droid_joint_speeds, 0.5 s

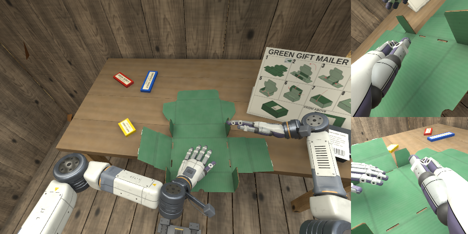R joints 73 42 -59 42 131 -94 -36, 612 -285 899, -47 56 -68, 65 74 16, 29, tips 55 104 75, 27 143 96, 4 154 102, -18 145 97, -40 123 85. L joints 78 9 -91 109 28 -85 84, 503 -120 833, 23 -7 -97, -92 30 -24, 30, tips 56 -104 75, 27 -143 97, 4 -153 102, -18 -145 97, -40 -123 85. Torso joints 563. Base. Camera 257 -143 1533, 58 18 -80, 16 -98 -10

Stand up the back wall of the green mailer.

[-0.26, 0.16, 0.10, 0.15, 0.50, -0.04, 0.36, 0.69, 0.000, 0.000, 0.000, 0.000, 0.000, 0.000, 0.000, 0.000, 0.000, 0.000, 0.000, 0.000, 0.000, 0.000, 0.000, 0.00, 0.00, 0.00, 0.00, 0.00, 0.00, 0.00, 0.70, 0.000, 0.000, 0.000, 0.000, 0.000, 0.000, 0.000, 0.000, 0.000, 0.000, 0.000, 0.000, 0.000, 0.000, 0.000, 0.000, 0.000, 0.000, 0.000]
